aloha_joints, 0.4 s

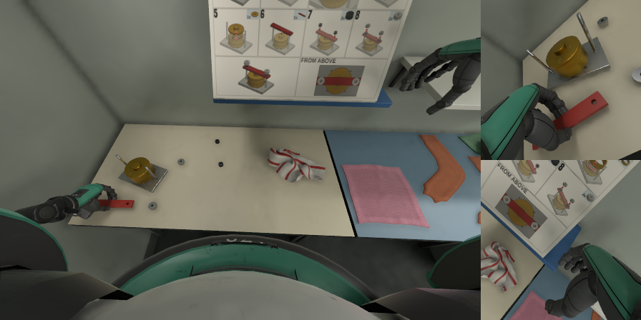R joints 12 61 19 119 69 -93 9, 419 -377 1193, 0 1 -100, 98 18 0, 65, tips 15 7 124, 21 86 126, 4 86 125, -13 87 122, -28 89 109. L joints -47 49 21 98 65 -28 -15, 283 499 809, 0 0 -100, -100 -1 0, 22, tips 15 -27 124, 23 -64 125, 6 -64 125, -9 -40 60, -21 -40 54. Torso joints 384. Base. Head 2 55. Camera 79 4 1430, 55 2 -83, 4 -100 0
[-0.816, 0.850, 0.369, 1.714, 1.139, -0.480, -0.265, 0.23, 0.015, -0.027, 0.124, 0.023, -0.064, 0.125, 0.006, -0.064, 0.125, -0.009, -0.040, 0.060, -0.021, -0.040, 0.054, 0.215, 1.067, 0.335, 2.075, 1.210, -1.621, 0.160, 0.67, 0.015, 0.007, 0.124, 0.021, 0.086, 0.126, 0.004, 0.086, 0.125, -0.013, 0.087, 0.122, -0.028, 0.089, 0.109, 0.384, 0.000, 0.000, 0.000, 0.038, 0.968]

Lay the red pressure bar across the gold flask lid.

[-0.726, 0.970, 0.396, 1.839, 1.111, -0.659, -0.147, 0.07, 0.018, -0.057, 0.113, 0.022, -0.049, 0.120, 0.005, -0.049, 0.119, -0.010, -0.041, 0.057, -0.021, -0.041, 0.052, 0.215, 1.068, 0.334, 2.075, 1.209, -1.621, 0.160, 0.67, 0.015, 0.006, 0.124, 0.021, 0.086, 0.126, 0.004, 0.086, 0.125, -0.013, 0.087, 0.122, -0.028, 0.089, 0.110, 0.384, 0.000, 0.000, 0.000, 0.038, 0.968]
